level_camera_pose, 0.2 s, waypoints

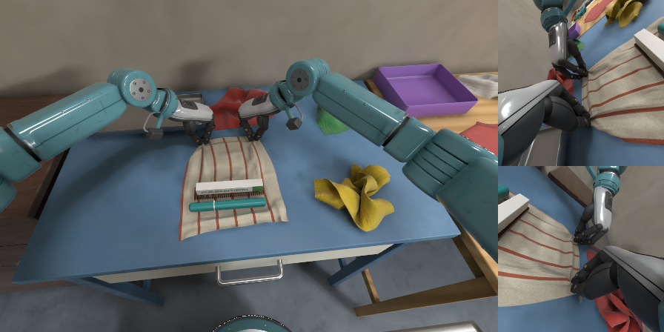R 9 465 435, -2 100 1, -94 -2 33, 0, tips 15 37 125, 22 48 125, 4 48 126. L -120 465 420, 2 100 1, -86 2 -51, 0, tips 13 -37 125, 20 -49 125, 4 -49 125. Base. Head -6 54. Camera 1261, 0 81 58, 100 0 0
R502616359498600501406498533000t500500500i500500500m500500500 L470616355502600501414502449000t500500500i500500500m500500500 B500500500 E500500

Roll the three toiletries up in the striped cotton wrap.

R502617359499600502406499533000t502515495i498492497m501495497 L470616355502600501414502450000t503482494i500511496m500503498 E501500
